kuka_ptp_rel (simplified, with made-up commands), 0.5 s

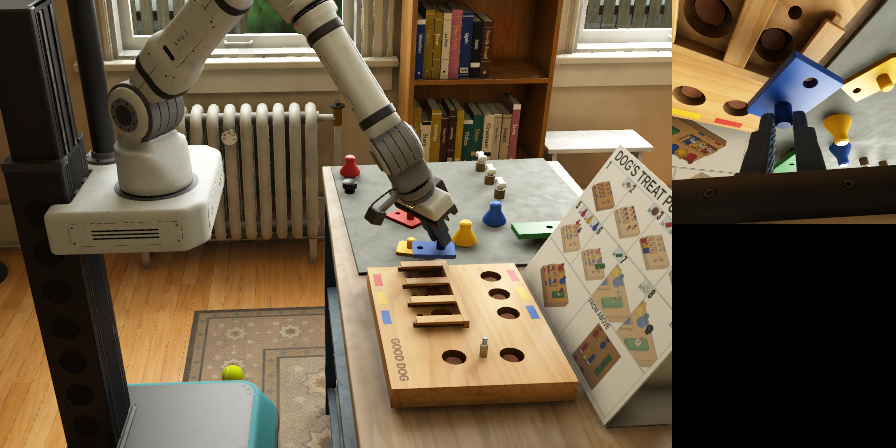R joints 32 39 104 50 37 -109, 576 -217 116, 41 30 -86, -59 81 0, 15. Torso joints 497. Base. Camera 364 -1428 751, 2 89 -45, 100 -2 0

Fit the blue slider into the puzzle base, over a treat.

PTP_REL {A1 12.72, A2 2.33, A3 -4.33, A4 -7.07, A5 9.20, A6 -9.08}
GRIP(0.0)
